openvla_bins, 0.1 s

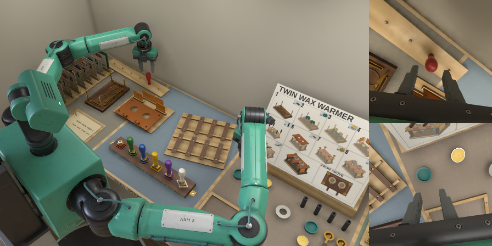R 228 125 1277, 1 68 73, 71 51 -49, 32. L -184 -264 1702, 2 68 73, 98 13 -14, 44. Base. Camera 1166, -1 -68 -73

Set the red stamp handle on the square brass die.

128 128 128 128 128 128 74 129 134 135 128 128 128 103 128 128 128
